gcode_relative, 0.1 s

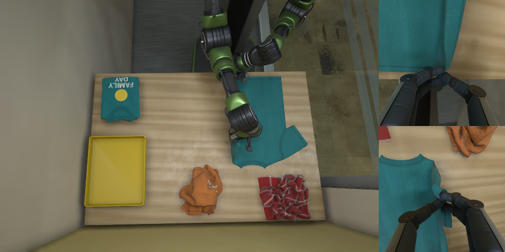R 693 -24 119, 12 -17 -98, 8 -98 18, 0, tips 0 -5 142, 12 6 144, -12 7 144. L 390 -41 64, 1 -13 -99, 8 -99 13, 0, tips 0 6 142, 12 -6 144, -12 -6 144. Base. Camera 879 -219 1093, -22 0 -97, -7 100 1

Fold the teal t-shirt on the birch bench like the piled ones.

T1 G91 G1 X0.2 Y1.9 Z0.1 A0.0 B-0.3 C0.1 S0.0
T2 G91 G1 X-0.2 Y0.8 Z-0.4 A-0.2 B0.0 C0.0 S0.0
